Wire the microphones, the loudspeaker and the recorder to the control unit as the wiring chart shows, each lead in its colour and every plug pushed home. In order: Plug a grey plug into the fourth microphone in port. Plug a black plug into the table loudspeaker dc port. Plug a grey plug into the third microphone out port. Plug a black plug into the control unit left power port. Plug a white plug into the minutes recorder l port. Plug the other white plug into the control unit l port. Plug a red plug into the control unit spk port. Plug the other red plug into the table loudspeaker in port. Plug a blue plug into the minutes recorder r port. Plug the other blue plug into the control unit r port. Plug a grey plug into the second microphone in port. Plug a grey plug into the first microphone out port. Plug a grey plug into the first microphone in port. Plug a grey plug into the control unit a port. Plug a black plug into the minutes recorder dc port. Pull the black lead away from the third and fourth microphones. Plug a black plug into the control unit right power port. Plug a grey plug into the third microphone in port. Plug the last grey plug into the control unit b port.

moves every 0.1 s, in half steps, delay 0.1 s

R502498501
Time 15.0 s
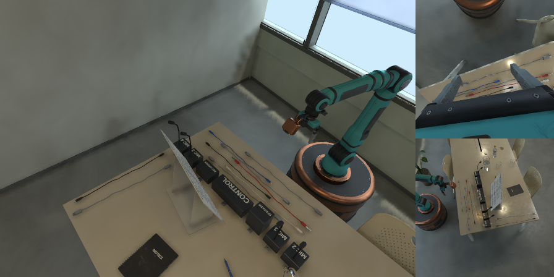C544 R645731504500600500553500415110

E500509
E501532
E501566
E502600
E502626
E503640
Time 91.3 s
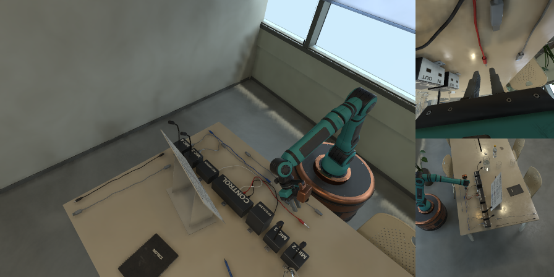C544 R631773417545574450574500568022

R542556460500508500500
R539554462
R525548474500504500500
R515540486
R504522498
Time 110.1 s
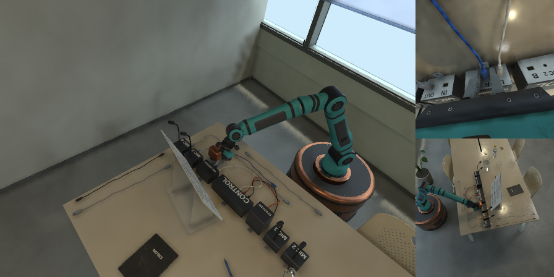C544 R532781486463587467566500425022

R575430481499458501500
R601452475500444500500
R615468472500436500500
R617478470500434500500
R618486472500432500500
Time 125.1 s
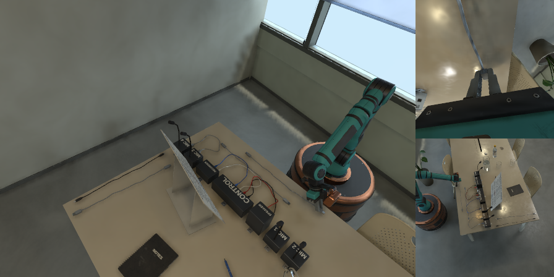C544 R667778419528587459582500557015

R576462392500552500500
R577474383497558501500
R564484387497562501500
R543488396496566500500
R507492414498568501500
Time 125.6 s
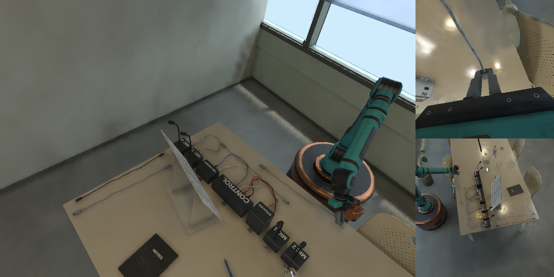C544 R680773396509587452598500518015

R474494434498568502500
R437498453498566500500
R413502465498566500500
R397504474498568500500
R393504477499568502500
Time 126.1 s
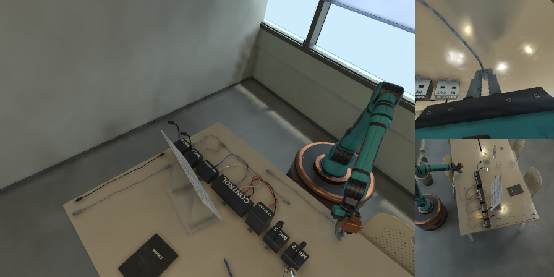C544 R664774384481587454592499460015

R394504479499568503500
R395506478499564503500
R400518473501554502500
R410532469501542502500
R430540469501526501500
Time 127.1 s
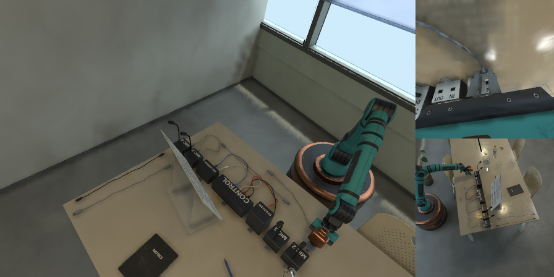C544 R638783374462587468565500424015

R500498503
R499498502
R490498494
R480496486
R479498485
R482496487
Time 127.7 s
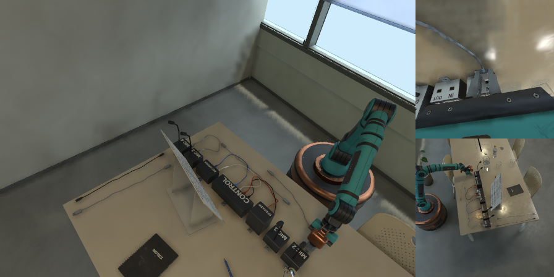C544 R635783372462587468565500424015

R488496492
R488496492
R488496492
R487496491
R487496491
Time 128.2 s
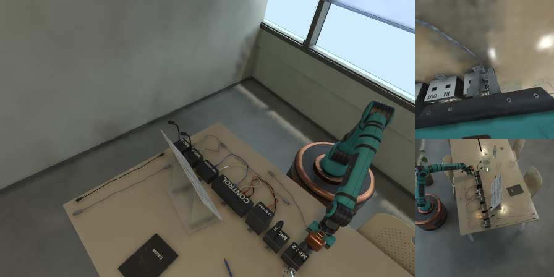C544 R632783370462587468565500424015

R485498490
hold
hold
R497498500
R500498503
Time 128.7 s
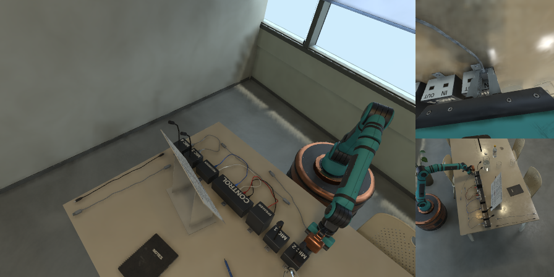C544 R631783369463587468565500424015

R502498504
hold
hold
R500498503500500500510
R500498503500500500507
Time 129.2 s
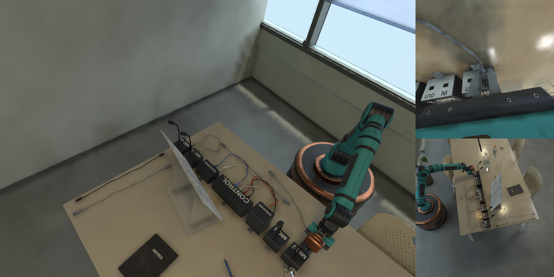C544 R631783369462587467565500424015

hold
hold
R501478508500502500500
R500444518500508500500
R495422549500522500500
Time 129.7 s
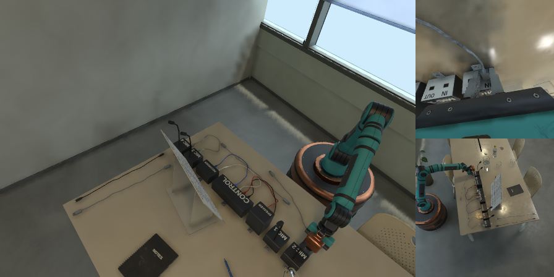C544 R631781370462587468564500424022

R488426589500542500500
R482448622500558500500
R480466635500566500500
R481480639502568501500
R483490642502568501500
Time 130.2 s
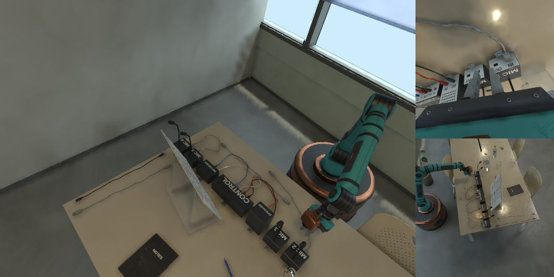C544 R628768395452587486526499404022

R482494640502568501500
R483498641502568500500
R484498641502568500500
R486500641502568500500
R484498640502568500500
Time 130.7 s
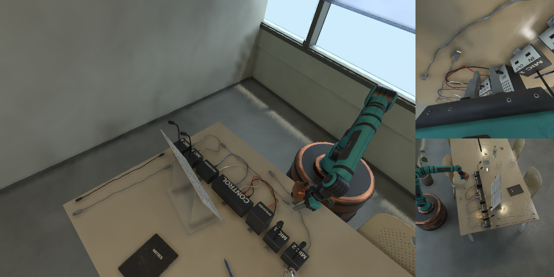C544 R624768424451587510479499402022

R485500641502570499500
R487504641502570499500
R487510638503568501500
R488516632503564501500
R489522620502558499500
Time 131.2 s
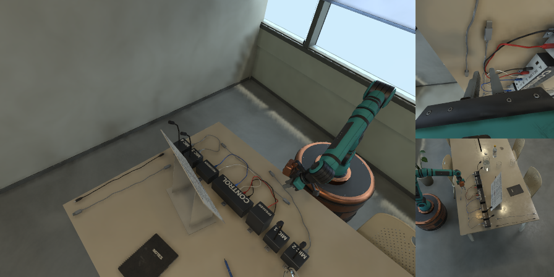C544 R621769455463587534431499427022

R491522599501548499500
R493520579501538498500
R495514553503526499500
R498508527
hold
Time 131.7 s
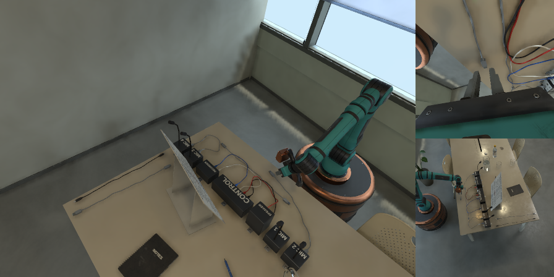C544 R619774475477587544412500453022

hold
R502498501500500500500
hold
R498510508500500500507
R492530520500498500500
R484550530500496500500
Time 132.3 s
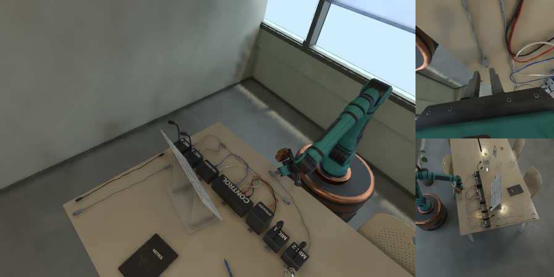C544 R619775475477586545411500454029

R483558532500494500500
R487552525499494502500
R494542515
R499526506
R501514503
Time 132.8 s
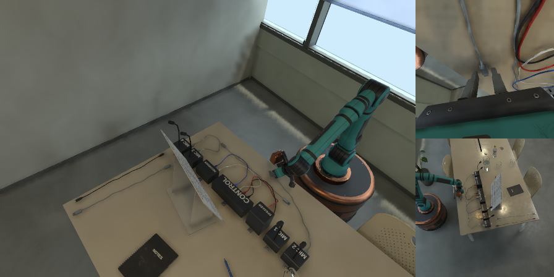C544 R615787481475587543413500450029

hold
hold
hold
R502496501500500500471
hold
hold
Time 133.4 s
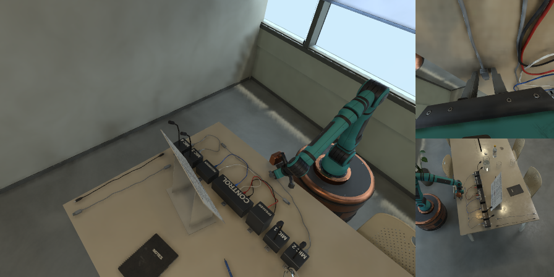C544 R615788481475587543413500450015

R500498500
hold
hold
hold
R503460499500498500500
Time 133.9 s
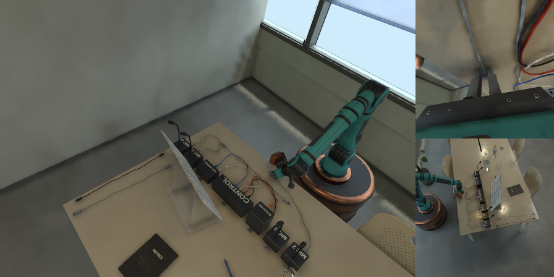C544 R615788481475587543413500450015

R508426491500492500500
R522410462500474500500
R535424430500456500500
R546444405500442500500
R550458397500436500500
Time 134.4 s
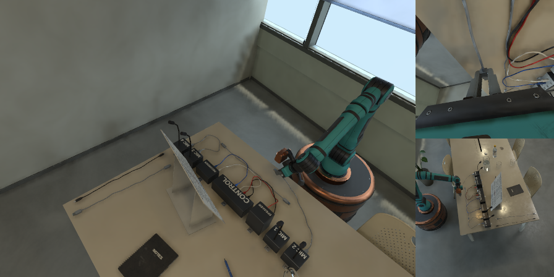C544 R622772467464586535431500428015

R551468397500432500500
R549472397497432500500
R546478401497432499500
R543482402497434499500
R540490406498432501500
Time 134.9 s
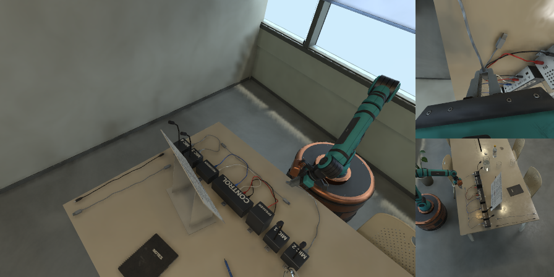C544 R631767446452586515473501404015

R537496411498432501500
R536500415498432500500
R535502414498434498500
R536504414498434498500
R529506413498432500500
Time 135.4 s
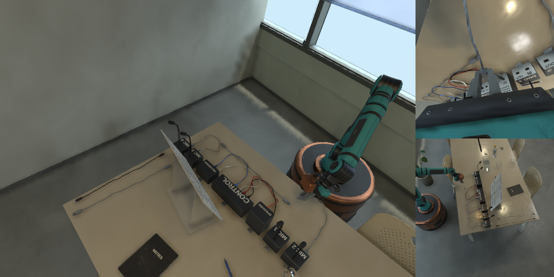C544 R640767426452587488525501403015

R499512415498434499500
R462520419498440499500
R415528434498456499500
R387536450497472501500
R386542463497486500500
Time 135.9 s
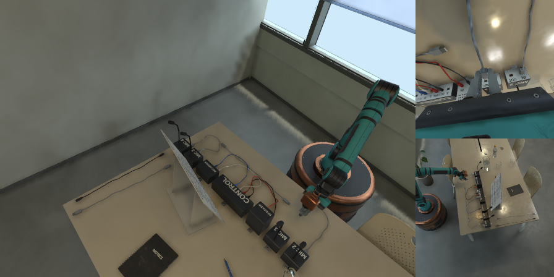C544 R629772408461587470562501422015

R401548467497492500500
R429546470
R451538474
R475522484
R490508494
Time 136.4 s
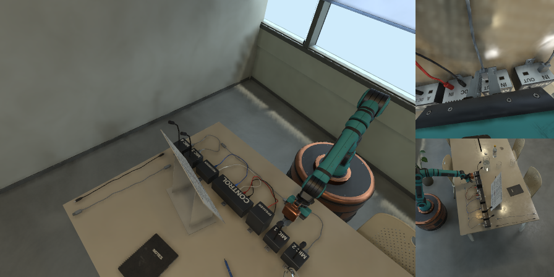C544 R613782401462587468565500424015

hold
hold
R500498503
R499498502
R491496495
R483496489
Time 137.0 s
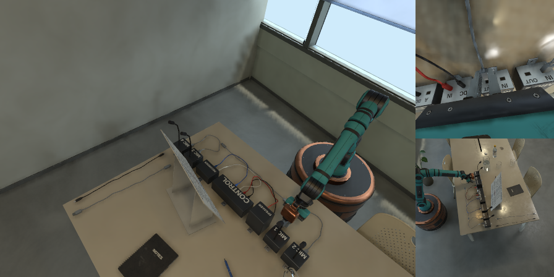C544 R613782401462587467565500424015

R480498486
R485498487
R488496490
R489496491
R488496492
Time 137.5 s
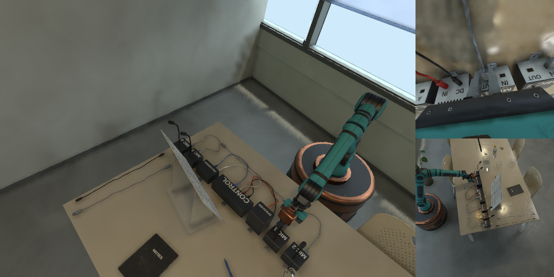C544 R609782398462587468565500424015

R487496491
R487496491
R485498490
R487498491
hold
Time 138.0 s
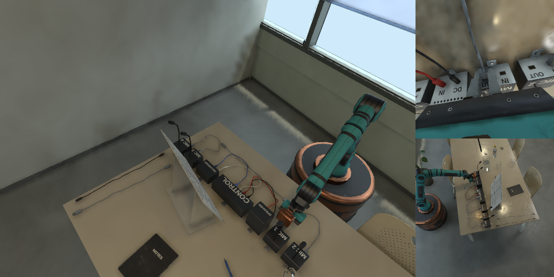C544 R608782396463587468565500424015

R498498499
R502498501
hold
hold
R500496503500500500510
R500496503500500500507
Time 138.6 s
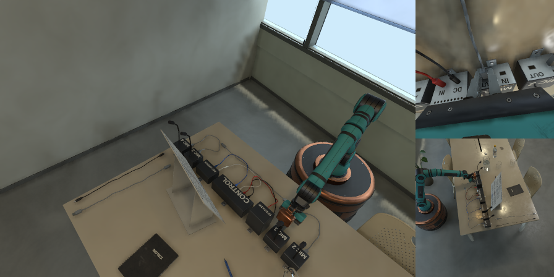C544 R608782396462587468565500424016

R502492504
R503464508500494500500
R506436518500484500500
R510434538500466500500
R515456555500450500500
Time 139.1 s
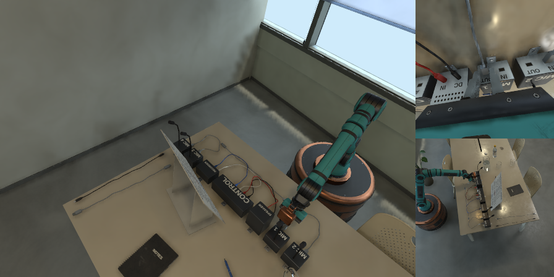C544 R608776398464587466570500428022

R517474564500438500500
R519480569499434498500
R519480569497432499500
R520482571499432498500
R520488570500434500500
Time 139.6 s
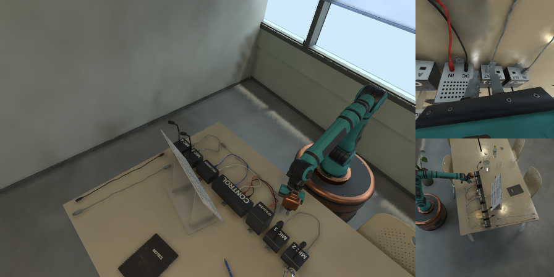C544 R613770414487586451597500475022

R520494571500434500500
R521502572500434500500
R521510571502432498500
R521514572502432498500
R520516571502434498500
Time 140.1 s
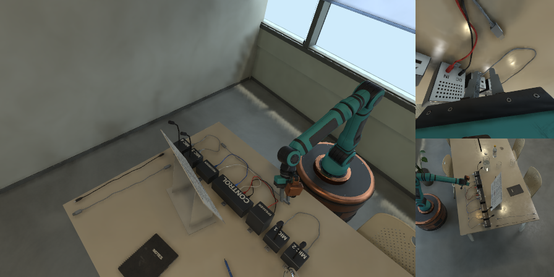C544 R617770429511586451597501522022

R518514568501440498500
R517512559501448498500
R513510548503458499500
R511508535503468499500
R508504520503482500500
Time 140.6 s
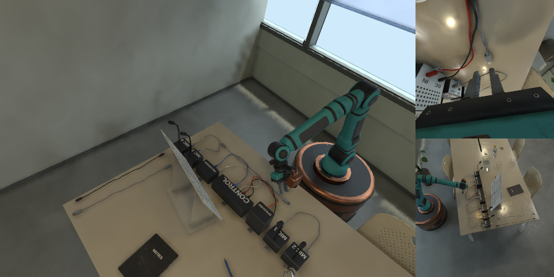C544 R620773442530586460580501561022

R503502510501492498500
hold
hold
hold
hold
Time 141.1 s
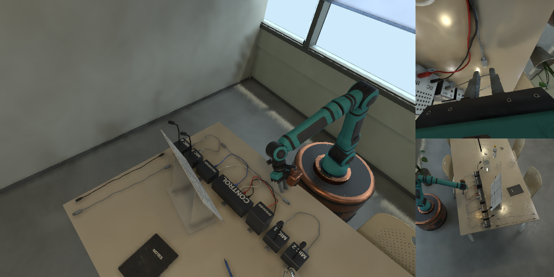C544 R621774444533586462576500565022

hold
hold
R503498500
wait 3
R511520491500502500507
R520542480500506500500
R526558472500508500500
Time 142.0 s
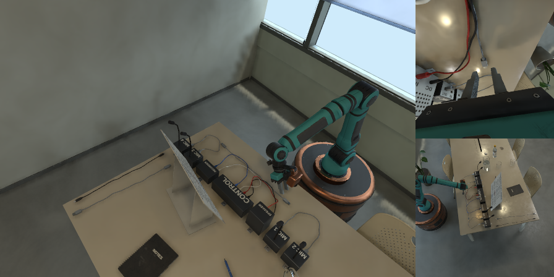C544 R622777442532586461577500564029

R523556475
R515546484499504502500
R508536493
R504520498
hold
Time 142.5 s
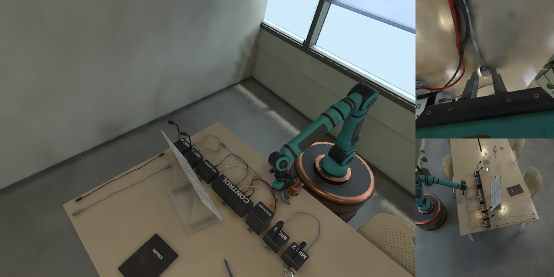C544 R625788438531586460579500561029

hold
hold
R502496501500500500471
hold
hold
hold
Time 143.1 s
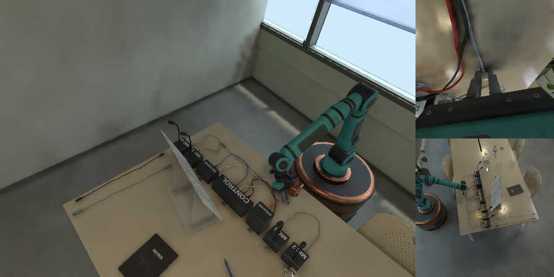C544 R625788438531586460579500561015

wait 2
R503464502
R512432507
R545420527502498501500
R582438548
R610462561500496500500
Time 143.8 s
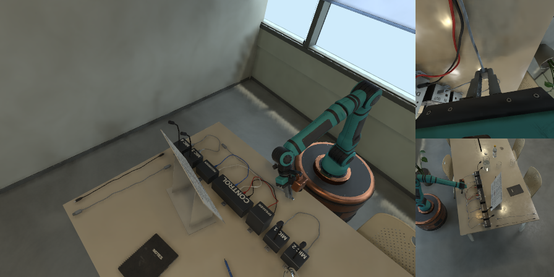C544 R632777442531587461579500562015

R623476561500498500500
R630486539501508498500
R632488511501522498500
R625488470500538500500
R614488439498550499500
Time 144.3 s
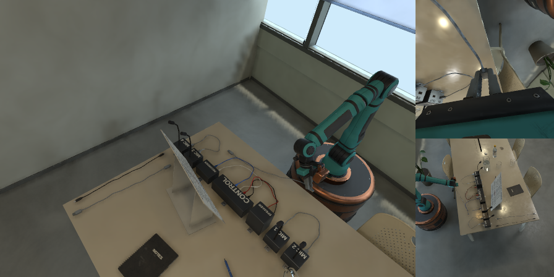C544 R664773447524587457587500549015

R602490415498558499500
R589490404498562499500
R568490402497562501500
R542490408498564501500
R508490416498564500500
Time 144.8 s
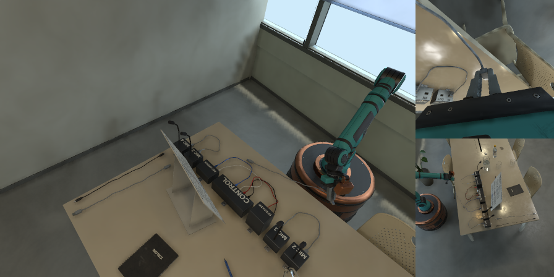C544 R680772426501587451600500502015

R475490426498564500500
R438492436498564500500
R408492446498564502500
R380494455499564502500
R365494459499562503500
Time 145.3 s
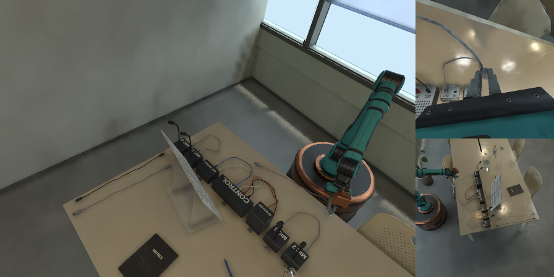C544 R665771413479587455590499457015

R358496461499560503500
R358498461499556503500
R364510456500544503500
R373522449500530503500
R394538448501516501500
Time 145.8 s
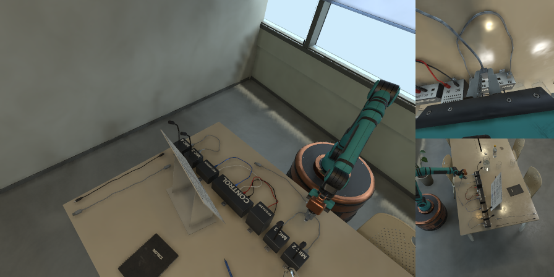C544 R632773401463587467566500425015

R416546453
R441546462
R458538472
R476522485
hold
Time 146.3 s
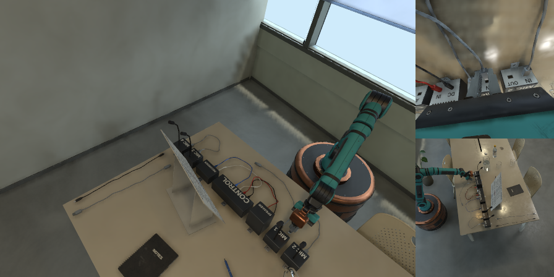C544 R621782394462587468565500424015

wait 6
R500496503
hold
hold
R487496494
R478496486
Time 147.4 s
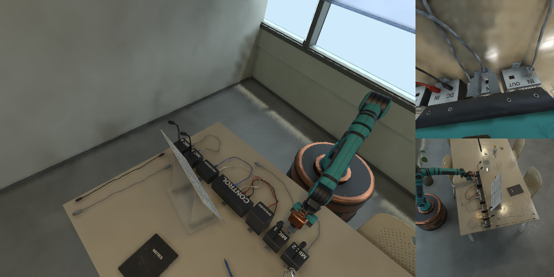C544 R619782393462587468565500424015

R475498483500502500500
R482496487
R488496490
R489496491
R488496492
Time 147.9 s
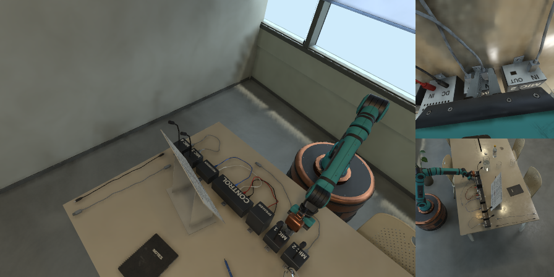C544 R615782390462587469565500424015

R487496491
R487496491
R485496490497500503500
R487496491
hold
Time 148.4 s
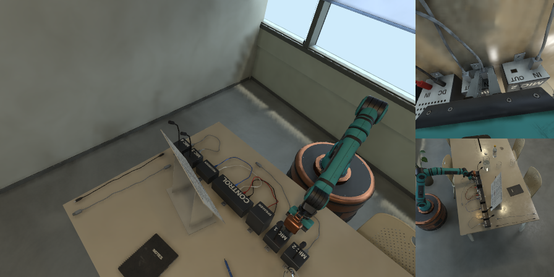C544 R614782389463587469565500424015

R496496499
R500496503
hold
hold
hold
R500496503
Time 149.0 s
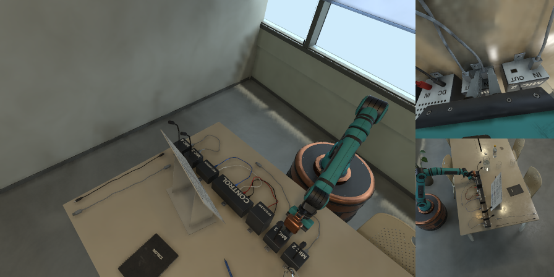C544 R614782389462587468565500424015

hold
hold
R500496503500500500500
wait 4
R500496503500500500510
R500496503500500500507
hold
hold
R502490504
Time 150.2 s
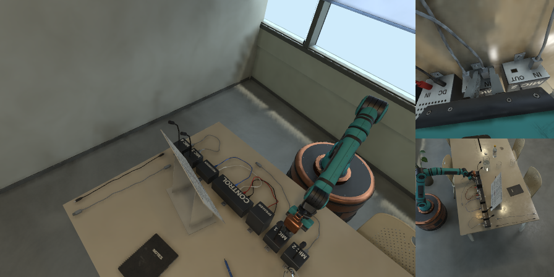C544 R614782389462587468565500424022

R500460513500506500500
R497430534500514500500
R491422576500532500500
R488438618500548500500
R486462644500560500500
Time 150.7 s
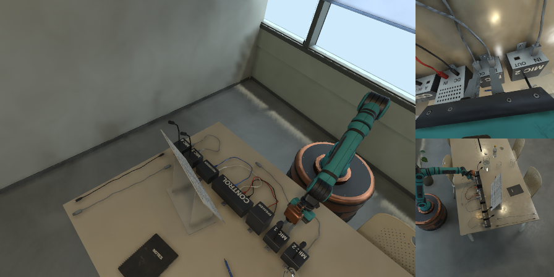C544 R613771400457587475551500414022

R483476655500566500500
R482488657500568500500
R484494657502568501500
R485498659502568500500
R486498659502568500500
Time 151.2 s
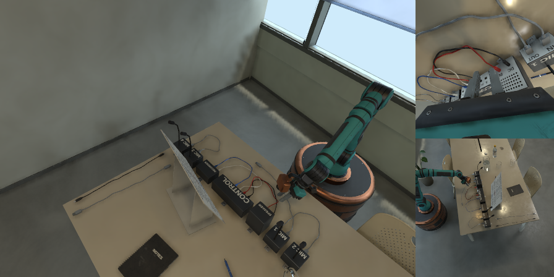C544 R609768436450587499501499400022

R485500658502568500500
R486502658502568500500
R486508656502566500500
R489514653502564499500
R491520637503558501500
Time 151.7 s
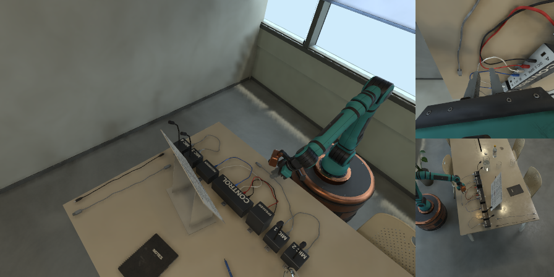C544 R605769471457587524450499413022

R492522620503552501500
R494522592503542500500
R496518568502530499500
R500510538501516499500
hold
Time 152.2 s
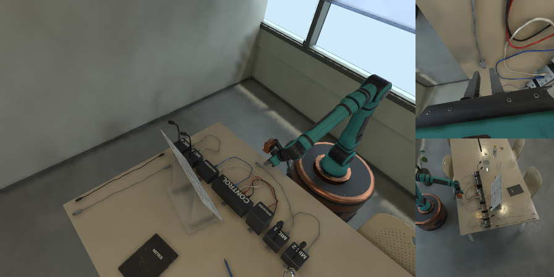C544 R604774491466587536427499432022

hold
R500500500
hold
hold
hold
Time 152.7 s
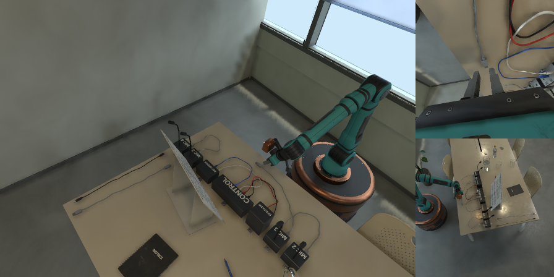C544 R604774491466587537426500432022

hold
R501498499
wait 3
R491520513500500500507
R481542523
R476558529500498500500
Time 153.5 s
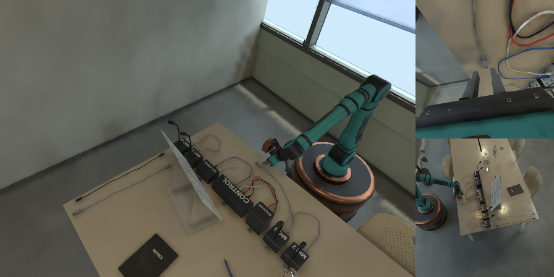C544 R602777493466587537426500432029

R478556526
R485546519
R493538510
R497522503
hold
